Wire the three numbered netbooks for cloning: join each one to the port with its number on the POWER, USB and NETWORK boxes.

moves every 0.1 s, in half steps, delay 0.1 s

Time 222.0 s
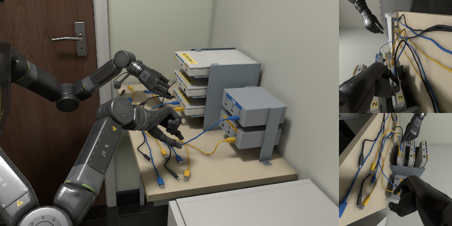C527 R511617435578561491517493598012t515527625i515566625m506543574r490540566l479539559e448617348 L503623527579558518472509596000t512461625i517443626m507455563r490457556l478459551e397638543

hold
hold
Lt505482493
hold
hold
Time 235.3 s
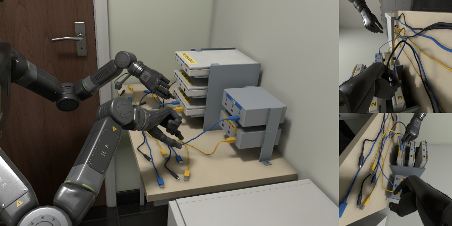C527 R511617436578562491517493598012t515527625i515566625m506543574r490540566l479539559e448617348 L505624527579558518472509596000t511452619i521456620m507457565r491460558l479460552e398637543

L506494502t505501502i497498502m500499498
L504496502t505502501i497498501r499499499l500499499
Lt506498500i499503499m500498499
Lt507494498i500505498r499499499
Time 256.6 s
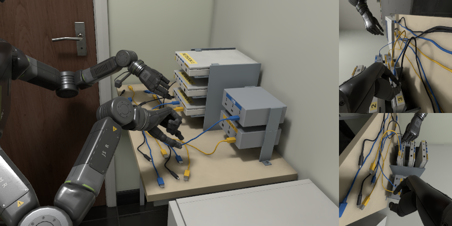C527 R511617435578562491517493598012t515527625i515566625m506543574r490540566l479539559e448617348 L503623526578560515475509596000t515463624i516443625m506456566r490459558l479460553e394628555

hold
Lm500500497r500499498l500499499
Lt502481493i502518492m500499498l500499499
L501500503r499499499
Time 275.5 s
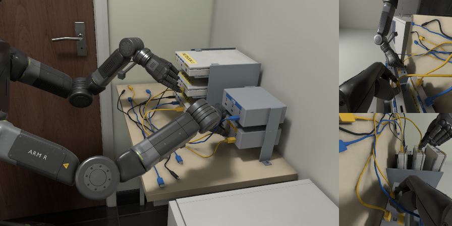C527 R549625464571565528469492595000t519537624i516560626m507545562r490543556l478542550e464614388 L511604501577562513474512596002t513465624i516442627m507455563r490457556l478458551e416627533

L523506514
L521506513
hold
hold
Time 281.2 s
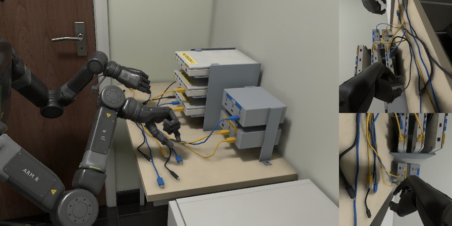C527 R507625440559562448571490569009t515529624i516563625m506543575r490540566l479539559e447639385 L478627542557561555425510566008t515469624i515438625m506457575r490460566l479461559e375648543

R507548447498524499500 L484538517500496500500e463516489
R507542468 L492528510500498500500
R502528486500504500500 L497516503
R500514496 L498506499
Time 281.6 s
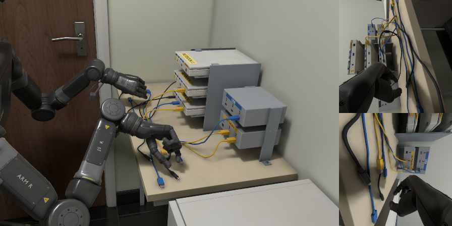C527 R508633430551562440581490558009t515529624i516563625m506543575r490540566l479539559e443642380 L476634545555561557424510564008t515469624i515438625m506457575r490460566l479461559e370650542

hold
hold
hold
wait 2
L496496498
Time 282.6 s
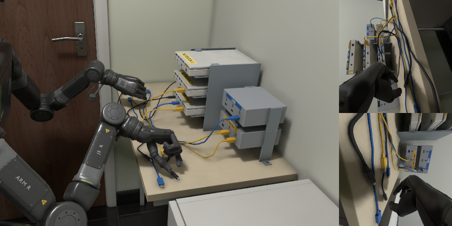C527 R508635430551562440581490558009t515529624i516563625m506543575r490540566l479539559e442642380 L475635545555561557424510564008t515469624i515438625m506457575r490460566l479461559e369650542

L498498499
hold
L498500499
R498502499 L498504499
R498504499 L498512499
R498508499 L498520499
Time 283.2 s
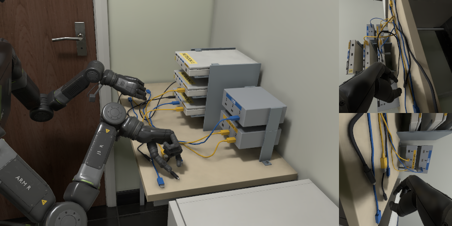C527 R508635430551562440581490558009t515529624i516563625m506543575r490540566l479539559e442643380 L475635545555561557424510564008t515469624i515438625m506457575r490460566l479461559e368650541

R499510497 L499522497
R499512497 L499516497
R498512499 L498508499
R498512499 L497500501
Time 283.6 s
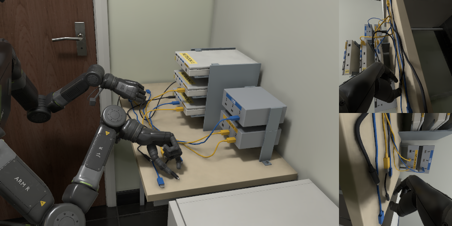C527 R508637430551562440581490558009t515529624i516563625m506543575r490540566l479539559e441643379 L475640545555561557424510564008t515469624i515438625m506457575r490460566l479461559e366651540

R498510499 L495498502500498500500
R500510500 L492496503500496500500
R500510500 L492496503500496500500
R498510499
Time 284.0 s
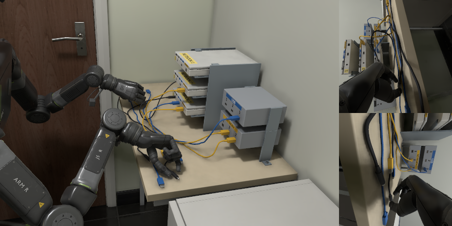C527 R508640430551562440581490558009t515529624i516563625m506543575r490540566l479539559e440644379 L474640546554561558423510562008t515469624i515438625m506457575r490460566l479461559e365651540

R499510497 L498500499500498500500
R499510497t501500501 L504504495
R499510497 L505510493
L503514497
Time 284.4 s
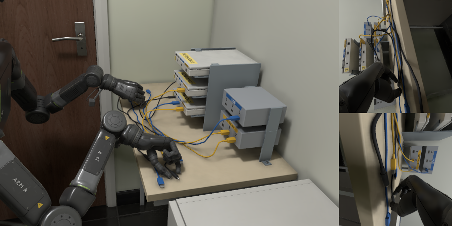C527 R508642430551561440581490558008t511530624i516563625m506543575r490540566l479539559e439645378 L474640546554561558422510562008t515469624i515437625m506457575r490460566l479461559e366652539

Rt506499501 L499514497
Rt507498501
Rt508498501 Lt505501501
Rt507500501i499501501 Lt505500501
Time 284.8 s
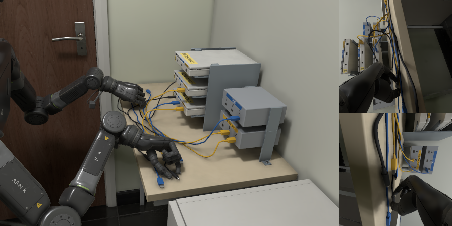C527 R508642430551561440581490558007t511531624i515564625m506543575r490540566l479539559e439645379 L474642546554561559422510561007t511469624i515437625m506457575r490460566l479461559e365652539

Rt505504501i500497501 Lt504496501i500503501
Rt504505500i500496500 Lt504495500
Rt504506500i501493500 Lt504494500i500505500
Rt504507500i501492500 Lt504493500i501508500
Li501508499
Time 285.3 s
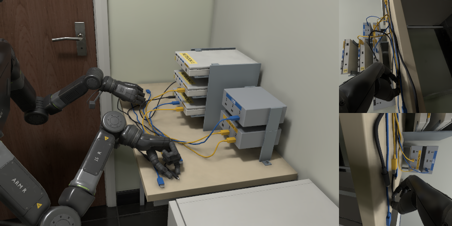C527 R508642430551561440581489558003t511535624i515562626m506543575r490540566l479539559e439645379 L474641545554561558422510562002t511465624i515439626m506457575r490460566l479461559e365652539

R502508496499500502500t503506500i501490499 Lt503495500i501509499
Rt503503499i501492498 Lt503496499i501508498
Rt504507498i502489497m500500498r500500499l500500499 Lt504492497i502512496m500500497r500499498l500500498
Rt504509497i502487496m500500497r500500497l500500497 Lt504491497i502513495r500500497
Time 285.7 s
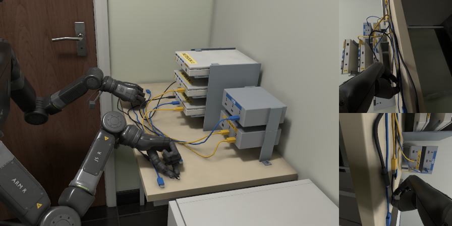C527 R508642430551561440581489558000t511537625i516558627m506543575r490540566l479539559e439645378 L474641545554560558422511562000t512463625i515441627m506457574r490460566l479461559e365652539

Ri502489496m500500497 Lt504490497i503515495m500500497l501500497
R499504497i502490496m500500497r500500497 L499504502m500500497r500500497
R499498497i502491497m500500497r500500497l501501498 L499498502i502514496m500500497r500500497l501499498
R499490497e508492497 L499490502
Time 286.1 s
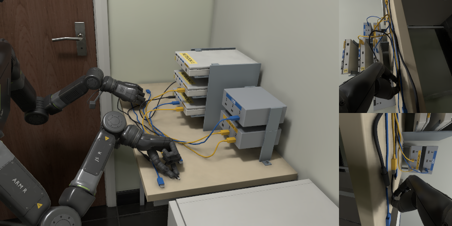C527 R508641430551561440581490558000t512536625i516556627m506543571r490540562l479539556e439645379 L475641546554561558422511562000t513462624i516442627m506457570r490460562l479461556e365652539

R497482497i501492497m500500497r500500497l501501498 L499482502t502490497m500500497r500500497l500500498
R497478497t503510497m500500497r500500497l500500498 L498478499t502492498i502510497m500500497l500500498
R499480497t503509498i500496498m500500497r500501498l500500498 L496480498t501493499i501508498r500499498l500499498
R499486497t503508498m500501498 L498486499t501493498m500499499r500498500l500499500
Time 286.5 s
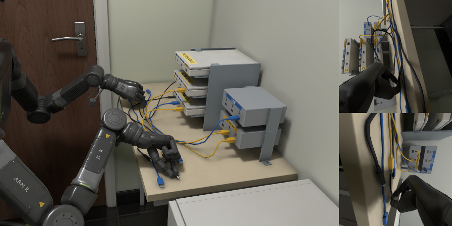C527 R508639430551561440581490558000t513534625i516554626m506543567r491540559l479540554e441643379 L475639546554561558422510562000t513464625i516443627m506456567r490460559l479460554e367651540

R498492499m500501500r499501501l500500501 Lm500499501l500500501
R498496499 L499496497m500500501
Rm500500502
hold
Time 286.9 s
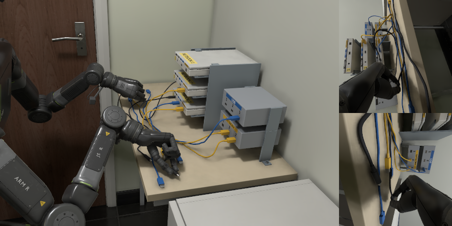C527 R508637430551561440581490558001t514534626i516554626m506544568r490541560l479540554e441643379 L475637546554561558422510562000t513464625i516443627m506456567r490458559l478460554e367651540

hold
R497486503t501511497r500500501 L500492500
R493472512500498500500 L502484501
R481460542500490500500 L507470509502504501500e522488515
R464460572500482500500 L515460517506510502500e530478527
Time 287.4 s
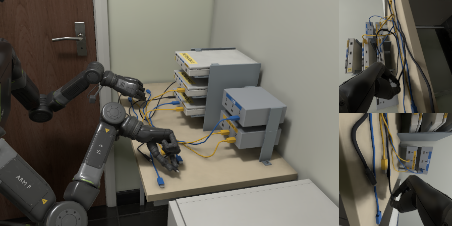C527 R507633433552562441579490560000t513534625i516554626m506544568r490541560l479540554e443642382 L475635546554561558422510562000t513464625i516443627m506456567r490458560l478460554e369650542

R446466595500474500500 L522458526507514505500
R433474600500468500500 L526464532508516506500
R422480596500464500500 L528470533508520506500
R417480587500462500500e498502542 L528472533510522506500
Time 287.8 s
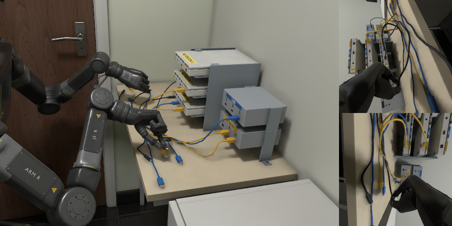C527 R495628453563561453565491575000t513534625i516554626m506544568r490541561l479540554e444642394 L481628552558560555429503571000t513464625i516443627m506456567r490458560l478460554e376642550

R418476585500460500500e500498543 L528474533510522506500
R424472586500458500500e501494546 L528476531510520506500
R432470591501456503500r500500499e500490552 L528478531510522506500
R442468593501456503500e504484554 L527480530510522508500
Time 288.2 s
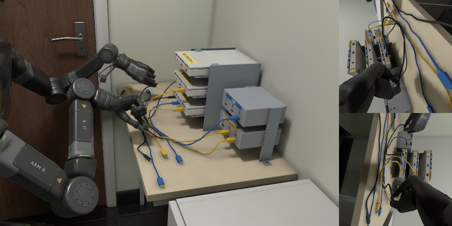C527 R480623472574561473541491591000t513534625i516554626m506544568r490541560l479540554e444641403 L487623559563559550441495581000t513464625i516443627m506456567r490458560l478460554e381634557

R454466598500456500500m500500499 L526482532510522508500
R461464601500456500500t502512497i501496498 L528482533510522506500
R468460604502458501500t502513496i501495498l500500499e522458552 L530484532510522506500
R478458606502458501500t502514496i501495498m500500498r500501498e547430539 L532486533510520506500
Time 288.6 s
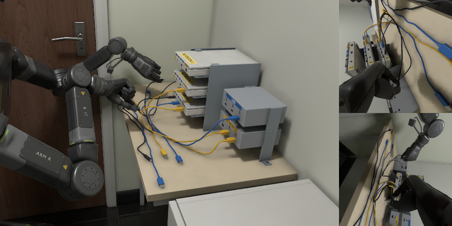C527 R472616494579562495513491599000t513534625i516554626m506544567r490541560l478540554e446635414 L493620566567559544454486588000t513464625i516443627m506456567r490458560l478460554e387626561

R497456607502460501500i501494497m500500497l500501498e568400524 L535488530510520506500
R523456602502462501500t502515495i501493497r500501498e567390515 L538490529510520506500
R558458586502466501500i501493497m500501498r500501498l500501498e557402504 L542492528508520506500
R587462566502470501500i501493497e538426498 L546494525508518506500
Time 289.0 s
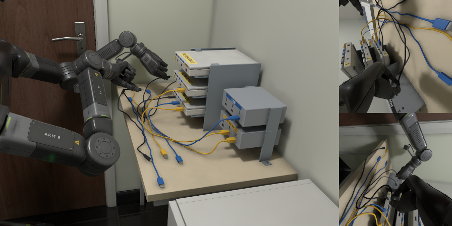C527 R475608516577561516487492599000t512535625i516554626m506544564r490542557l478541552e459615418 L501619572570560539468478592000t513464625i516443627m506456567r490458560l478460554e396618561

R600470545502480501500i501493497m500501499 L546498519507514505500
R597476531504488502500 L542496513506508502500
R580488522502494501500 L533500509t500491497i502510497
R565492516e509468504 L527498507t500492498i501509497
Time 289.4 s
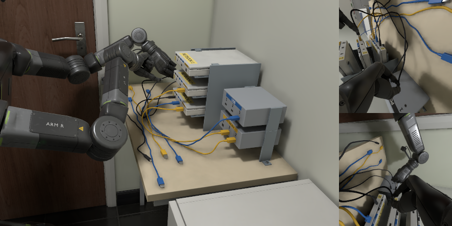C527 R494604524575562523477491597000t511535625i516554626m506545563r490543557l478542551e462606420 L510619576571560536475474593000t513464625i516443627m506456567r490458560l478460554e405611558

R539496510e511470500 L516496502500500500500
R523498501t505513496i501494497r500500499e509478495 L509496499r500500501
R510498497t505510497i501496498e503490497
Rt504509498i500497498m500499502r500499501l501499501 L501496498
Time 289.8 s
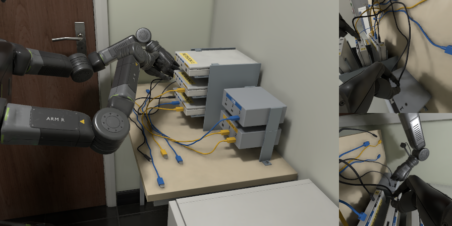C527 R500603526575562524476491597000t512535625i516554626m506545563r490543556l478542551e464602419 L513619576571560536475474593000t512464625i516444627m506456567r490458560l478460554e408609557

Rm500499503r500499503l501499502
Ri500497498l501499503
Rm500500502r500500502 L499496497
hold
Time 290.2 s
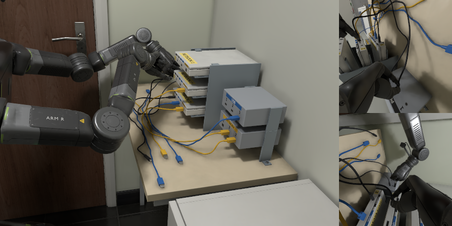C527 R500603526575562524476491597000t512534625i516554626m506544566r490542559l479540554e464602419 L513619577571560536475474593000t512464625i516444627m506456567r490458560l478460554e408609557

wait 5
R503500497501502498500t504512497 L501500498501498498500t502490497
R505502498501506498500i501496498 L503502497502496496500r500500499
R506504500501506498500i501496498 L505500498
R504500500501504498500i501496498 L505496498i502509497
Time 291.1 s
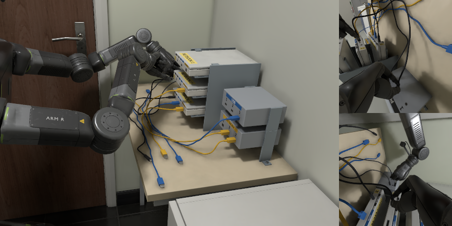C527 R501604526576561522479491597000t512534625i516554626m506544567r490542559l479540554e463602420 L513620577571559537473474593000t512463625i516443627m506456567r490458560l478460554e408610557

R503498499501502498500 L504496500
R503498499 L503498497
R503498499 L503496499
R504498500 L503496499
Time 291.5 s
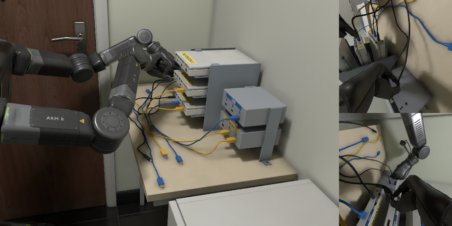C527 R502604526577561521480491598000t512534625i517554626m506544567r490542559l479540554e463602420 L515620577572559537473474593000t512463625i517443627m506456567r490458560l478460554e409609556

R503496497
R503496497 L502498496
R503496497 Li501510497m500500499l500500499
R503498499 Lt501489497i501511497r500500499
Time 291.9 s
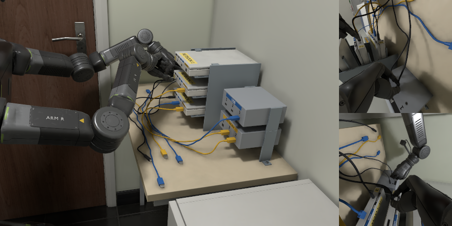C527 R502604526577561521480491598000t512534625i517554626m506544567r490542559l479540554e463602420 L515620577572559537473474593000t513463625i517443627m506456567r490458560l478460554e409608556

Lt501488496i501512496m500499498r499499498l500499498
Rt503513496i500496498m500500499r500500499l500500499 Lt502487496i502514496m500499498
R502498496t503514496i500495498l500501499 Lt502486495i502515495m500499498r500499498l500499498
Rt504515495i501494497m500500498r499501498l500501498 Lt502484495i502516495m500500498r500499498
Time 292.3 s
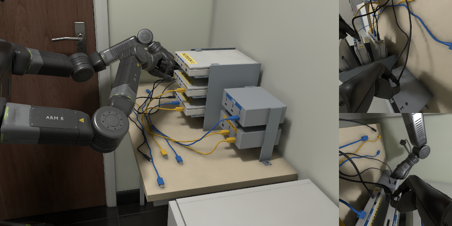C527 R503604526577561521480491598000t513535625i516554626m506544566r490542559l479540554e463602420 L515620577572559537473474593000t512463625i516443627m507455565r490457558l478459552e409608556

Ri501493497m500500497r499501498 Lt502485495i502516494m500500498
R501498498t504517495i502492497r500501498l500501498
Ri502491496 Lt503485495
Ri501491496
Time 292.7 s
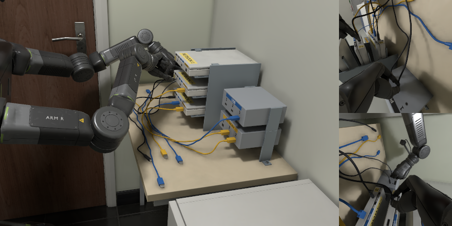C527 R503604526577561521480491598000t513535625i517554626m506545563r490543557l478542552e463602420 L515620577572559537473474593000t512463625i516444627m507455563r490457556l478458551e409608556

Ri501491496r500500499 L501496498
hold
R501498498t504519493i502490495 Lt503483494i503517494
R503498499t504520493i501489495 L503498497
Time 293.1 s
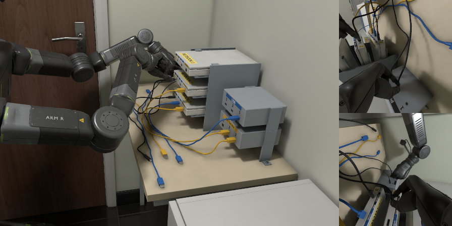C527 R503604526577561521480491598000t513535625i517554626m506544563r490543556l478542551e463602420 L515620577572559537473474593000t512463625i516444627m507455563r490457556l478458551e410608556

R504500500t504520493m500501499 L505498498i503518494
R507500499i502485494 L507498499t503483494i503518493
R510500497
L507498499
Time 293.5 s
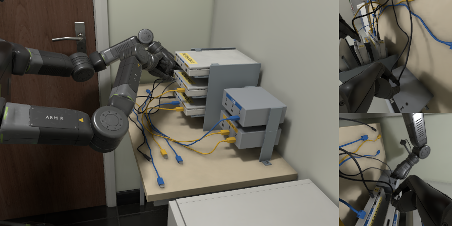C527 R503604526577561521480491598000t514538624i516557626m506545563r490543556l478542551e463602421 L515620577571559537473474593000t513463625i516444627m507455563r490457556l478458551e410608556

hold
R503500497 L504498500
L503498499
R501500498t502516494i503483494 L500498500
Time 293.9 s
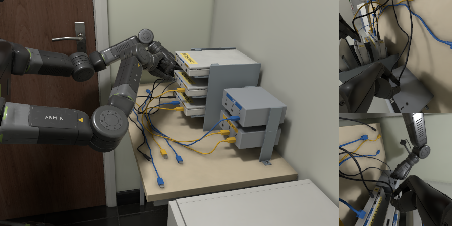C527 R503604527577561522480491597000t514538624i516557626m506546562r490543556l478542551e463602421 L515620577571559537473474593000t513463625i516444626m507455563r490457556l478458551e410608555

hold
hold
hold
R504498495 L503496499
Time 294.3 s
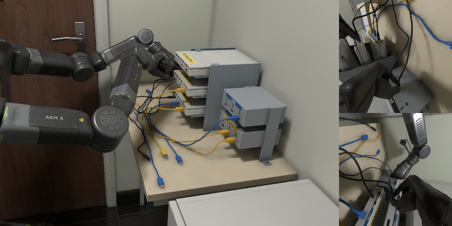C527 R503604527577561521480491598000t514538624i516558627m506546562r490543556l478542551e463602421 L515620577571559537473474593000t513463625i516444626m507455563r490457556l478458551e410608556

R506500492 L505496498
R510500491 L507496499
R514502493 L509498499
R514502493 L509498499
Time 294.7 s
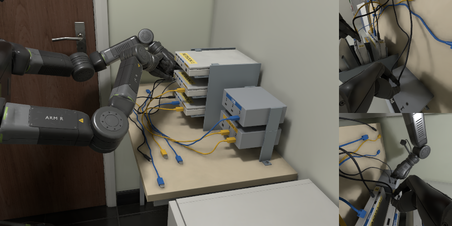C527 R504604526576561522479491597000t513539624i516558627m506546562r490543556l478542551e463602420 L516620577571559537473474593000t513463625i516444626m507455563r490457556l478458551e411607555

R514502493
R510500496
R506500496 L503498499
R503498497 L501498498
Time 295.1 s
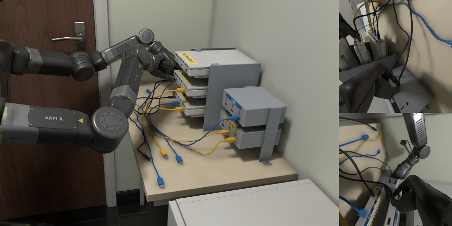C527 R504605526576561522479491597000t513539624i516557627m506546562r490543556l478542551e463602420 L516620577571559537473474593000t513463625i516444626m507455563r490457556l478458551e411607555

R502498496 L498498499
hold
hold
Lt501482494i503517494
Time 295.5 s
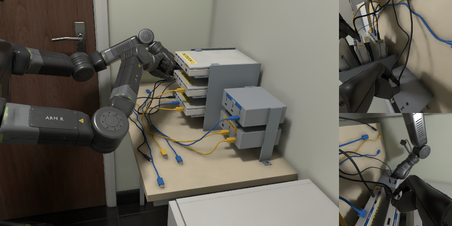C527 R504605526576561522480491597000t513539624i516557627m506546562r490543556l478542551e463602420 L516620577571559537473474593000t513463625i516444626m507455563r490457556l478458551e410608555

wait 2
R504498495 Lt500491497i501509497
R507498494 L501498498t500501500i500501500
R511498494 Li500499500
R514498493 L500500500t500502500
R514500493 L497502501t500502500i500499499
